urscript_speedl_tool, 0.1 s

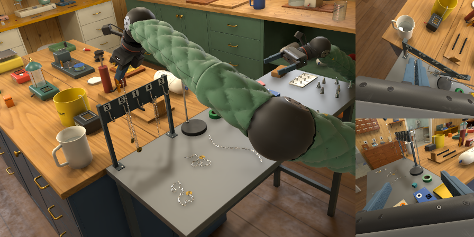R 327 593 1296, -96 19 -23, -24 -2 97, 110. L -236 419 978, -50 81 30, 51 -1 86, 4. Camera 799, -6 52 85, 99 12 0

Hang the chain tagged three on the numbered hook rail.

speedl(in_tool([0.000, 0.000, 0.000, 0.00, 0.00, 0.00]), a=5) # right
rq_move(0) # right
speedl(in_tool([0.099, -0.019, 0.076, 0.00, 0.00, 0.00]), a=5) # left
rq_move(255) # left
